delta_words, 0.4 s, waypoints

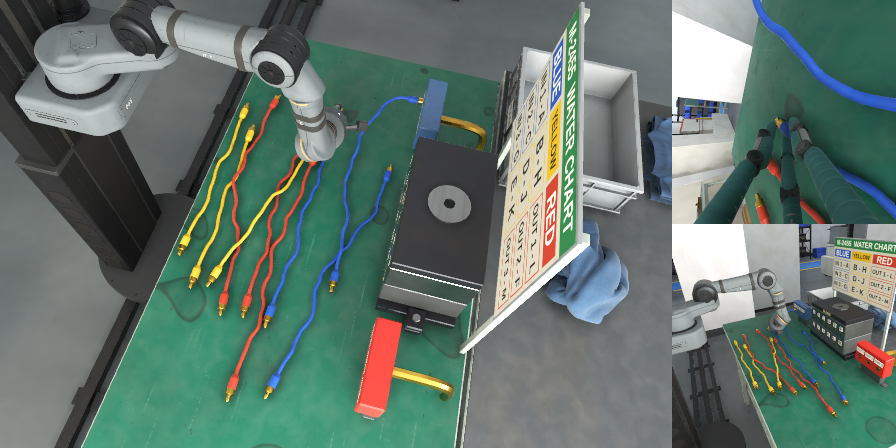R 65 1059 922, 20 57 80, 77 41 -49, 24. Base. Camera 1081, 5 88 48, 100 -6 0

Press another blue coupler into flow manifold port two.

R down 3 away 1 tipaway 0 close 14 B500500500
